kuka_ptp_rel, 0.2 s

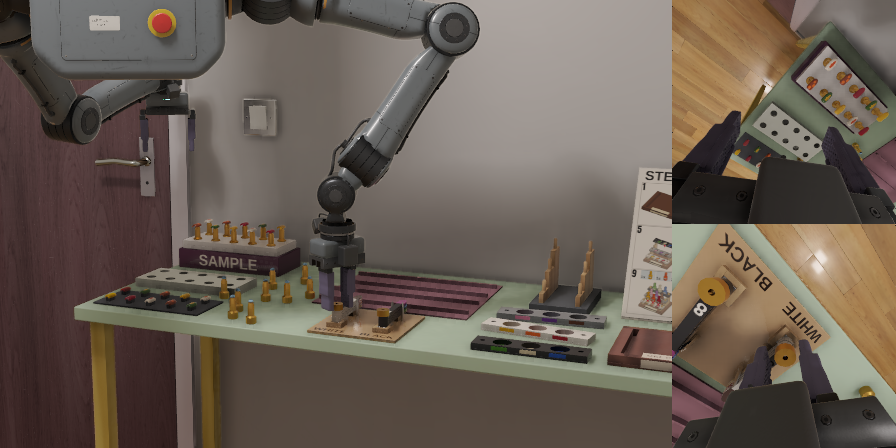R joints -29 81 -70 122 13 -40 -129, -13 -365 49, 0 0 -100, -46 89 0, 34. L joints 34 -16 -30 76 13 -114 22, 533 -44 283, 0 0 -100, 0 -100 0, 94. Torso joints 669. Base. Camera -1977 -113 582, 97 -12 -19, -13 -99 0

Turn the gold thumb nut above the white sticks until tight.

R: PTP_REL {A1 1.12, A2 0.00, A3 -1.28, A4 -0.08, A5 0.24, A6 0.00, A7 -22.58}
